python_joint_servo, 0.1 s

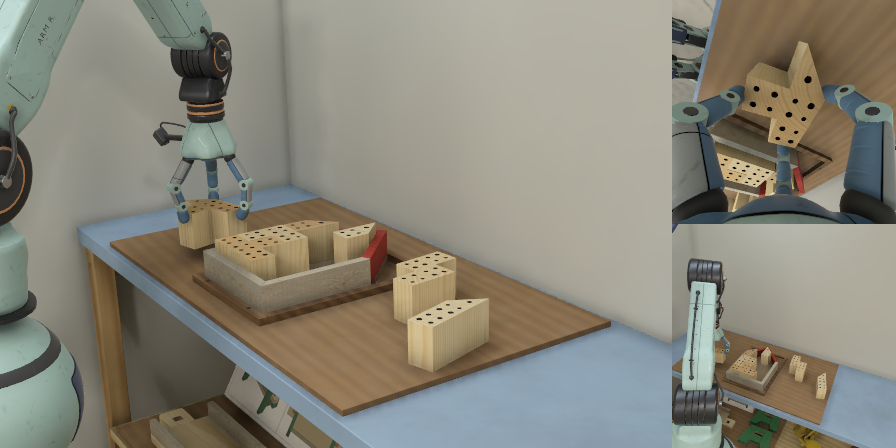R joints -37 27 105 -6 42 31, 376 294 88, 0 1 -100, 98 17 0, 89, tips 0 -53 146, 46 26 147, -45 25 147. Torso joints 288. Base. Camera -122 -1272 576, 40 87 -31, 90 -43 -4
arm.servo_j([-0.647, 0.467, 1.841, -0.106, 0.732, 0.547])
arm.gripper.move(0.089)
arm.move_thumb(0.000, -0.053, 0.146)
arm.move_index(0.046, 0.026, 0.147)
arm.move_middle(-0.045, 0.025, 0.147)
torso.move(0.288)
base.move(0.000, 0.000, 0.000)

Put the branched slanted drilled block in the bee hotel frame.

arm.servo_j([-0.638, 0.408, 1.825, -0.099, 0.804, 0.600])
arm.gripper.move(0.074)
arm.move_thumb(0.000, -0.038, 0.145)
arm.move_index(0.023, 0.013, 0.143)
arm.move_middle(-0.023, 0.014, 0.143)
